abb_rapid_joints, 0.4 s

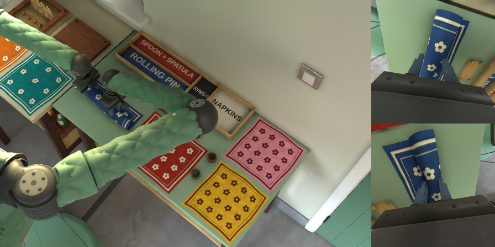R joints 86 38 -118 112 84 -63 -1, 624 -118 35, -14 3 -99, -96 26 15, 27. L joints 86 28 -113 110 73 -67 -18, 657 10 65, 6 -1 -100, 96 -26 6, 46. Torso joints 734. Base. Camera -161 -813 1809, 43 19 -88, 42 -91 0
T_ROB_R: MoveAbsJ [86.5,38.0,-117.8,111.6,83.9,-63.5,-1.1], vmax, fine, tool0;
T_ROB_R: g_MoveTo 27.3;
T_ROB_L: MoveAbsJ [86.0,28.2,-113.3,110.3,72.9,-66.8,-18.3], vmax, fine, tool0;
T_ROB_L: g_MoveTo 46.3;
Set_torso [734.4];
Set_base [0.0,0.0,0.0];

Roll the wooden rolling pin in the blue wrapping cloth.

T_ROB_R: MoveAbsJ [83.7,37.7,-114.6,104.2,102.1,-67.8,-14.9], vmax, fine, tool0;
T_ROB_R: g_MoveTo 17.9;
T_ROB_L: MoveAbsJ [84.6,30.8,-114.8,117.5,50.9,-64.9,-5.6], vmax, fine, tool0;
